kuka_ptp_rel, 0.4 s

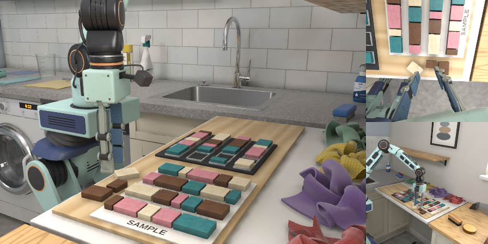R joints 9 34 -46 100 29 58 96, 385 -340 68, 0 0 -100, 30 -95 0, 47. Torso joints 347. Base. Camera 827 -864 325, -45 85 -26, 88 47 0

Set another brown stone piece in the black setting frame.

PTP_REL {A1 6.66, A2 6.52, A3 -0.48, A4 -6.78, A5 4.71, A6 2.52, A7 6.18}
